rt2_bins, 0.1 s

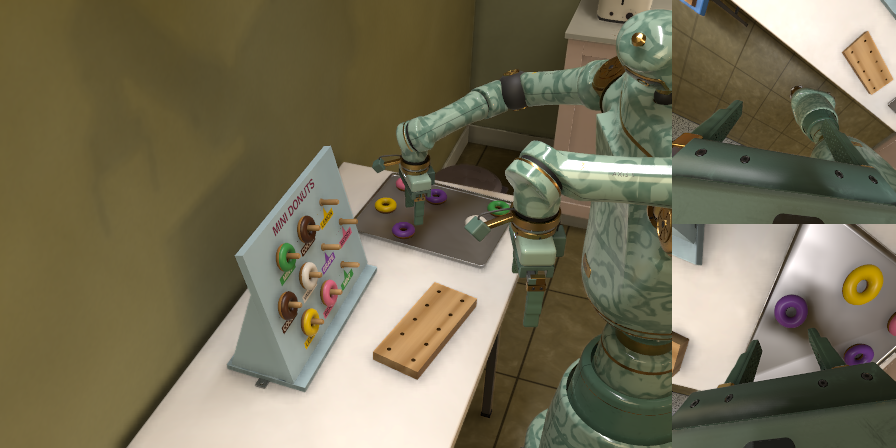R 489 -311 81, 0 0 -100, 25 -97 0, 66. L 359 386 434, 0 0 -100, 0 -100 0, 110. Base. Camera 580 1348 1279, 5 -80 -60, -100 -3 -4

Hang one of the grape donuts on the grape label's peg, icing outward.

0 132 126 123 128 128 128 103 128 128 128 128 128 128 0 128 128 128
